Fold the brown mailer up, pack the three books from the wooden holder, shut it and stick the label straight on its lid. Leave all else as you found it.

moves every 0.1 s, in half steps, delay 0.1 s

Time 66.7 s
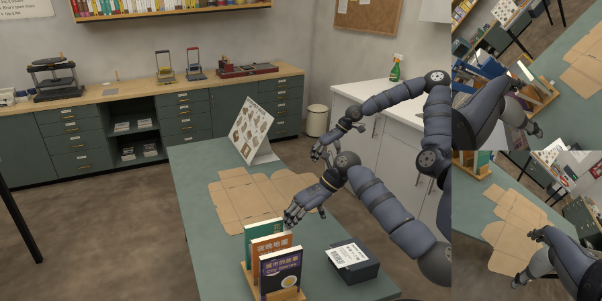C528 R605671540500600500401500489096t515488623i521606624m504606625r487607622l472604602e700591536 L553662432500600500599500511096t515512623i521394624m504394625r487393622l472396602e611640366

hold
R500496500 L500496500
R500486500e500488500 L500486500e500488500
R500474500e500472500 L500474500e500474500
R502462499e500460500 L502462499e499462498
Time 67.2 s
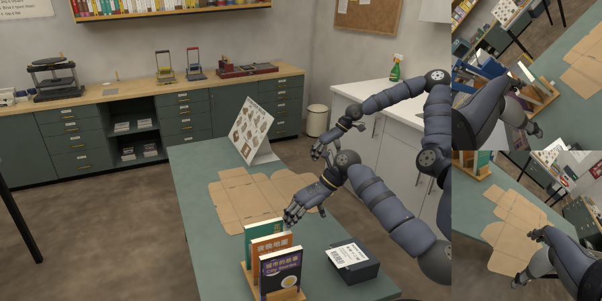C528 R605669540500600500401500489096t515488623i521606624m504606625r487607622l472604602e700590536 L553659432500600500599500511096t515512623i521394624m504394625r487393622l472396602e611639366

R502454499e502456499 L502454499e500456500
R500444500e503454498 L499444498e501450502
R500446500e503454498 L500446500e501450502
R500454500e502456499 L500454500e500454500
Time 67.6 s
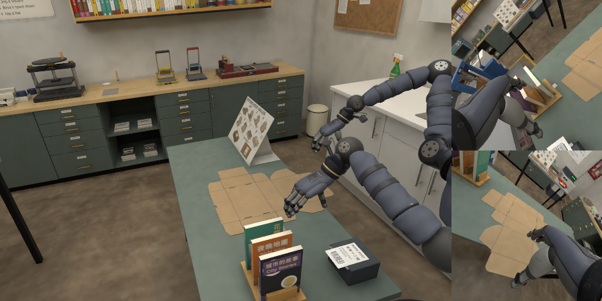C528 R605659540500600500401500489096t515488623i521606624m504606625r487607622l472604602e701581536 L553649432500600500599500511096t515512623i521394624m504394625r487393622l472396602e611629366

R500458500e500458500 L500460500e500458500
R500458500e500458500 L500458500e500458500
R500458500e500458500 L502458499e500458500
R500460500e500458500 L502460499e499460498
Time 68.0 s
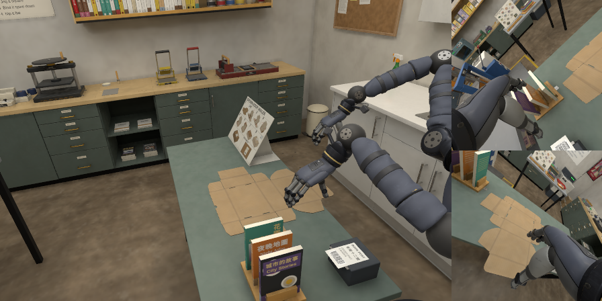C528 R605649540500600500401500489096t515488623i521606624m504606625r487607622l472604602e701571536 L553640432500600500599500511096t515512623i521394624m504394625r487393622l472396602e611620366

R502460499e498458501 L499462498e499460498
R502458499e500456500 L499458498e500458500
R499458498e500458500 L500456500e500458500
R500460500e500460500 L500458500e500460500
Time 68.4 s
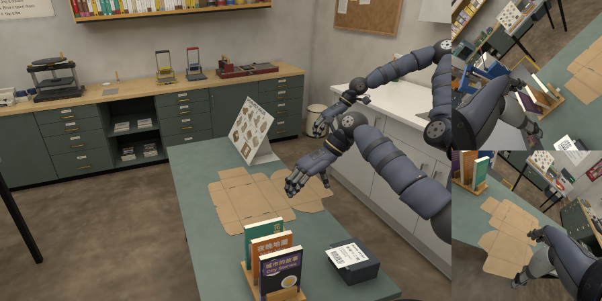C528 R605641540500600500401500489096t515488623i521606624m504606625r487607622l472604602e701562536 L553631432500600500599500511096t515512623i521394624m504394625r487393622l472396602e611611366

R500460500e500460500 L500460500e500460500
R500460500e500460500 L500462500e500460500
R500466500e498460501 L502466499e499464498
R500476500e496466505 L502476499e500472496
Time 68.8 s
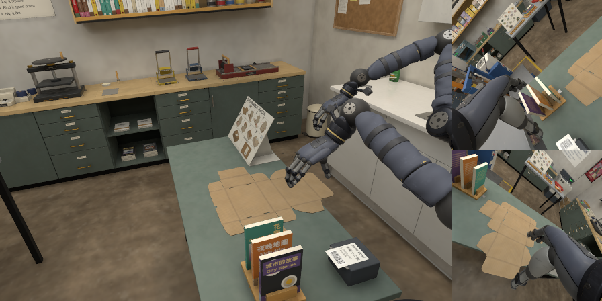C528 R605632540500600500401500489096t515488623i521606624m504606625r487607622l472604602e701554536 L553622432500600500599500511096t515512623i521394624m504394625r487393622l472396602e611602366

hold
hold
hold
hold
